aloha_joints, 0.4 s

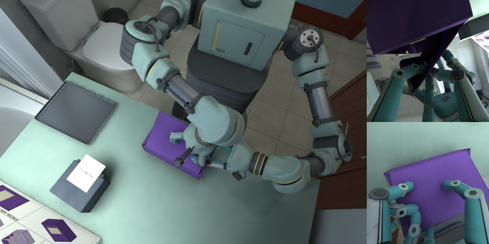R joints 114 3 -100 73 -114 128 -18, 503 -13 116, -4 -23 -97, -76 -62 18, 80, tips 0 -41 145, 38 21 146, -49 35 146. L joints 66 37 -49 99 -80 75 35, 489 23 132, -9 -94 -32, 99 -4 -16, 3, tips 0 9 143, 13 -5 145, -5 1 140. Torso joints 252. Base. Camera 702 17 745, -38 -11 -92, -37 93 4
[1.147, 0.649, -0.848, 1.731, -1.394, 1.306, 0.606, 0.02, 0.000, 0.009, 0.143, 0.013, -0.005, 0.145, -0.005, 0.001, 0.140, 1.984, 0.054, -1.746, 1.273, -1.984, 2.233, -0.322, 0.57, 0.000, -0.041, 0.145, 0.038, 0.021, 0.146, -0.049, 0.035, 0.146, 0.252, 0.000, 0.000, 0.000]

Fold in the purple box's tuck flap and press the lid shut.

[1.132, 0.661, -0.846, 1.766, -1.413, 1.283, 0.568, 0.11, 0.000, -0.009, 0.131, -0.017, 0.010, 0.121, 0.016, 0.009, 0.123, 1.965, 0.063, -1.739, 1.305, -1.995, 2.214, -0.287, 0.57, 0.000, -0.047, 0.146, 0.042, 0.024, 0.146, -0.042, 0.027, 0.146, 0.252, 0.000, 0.000, 0.000]
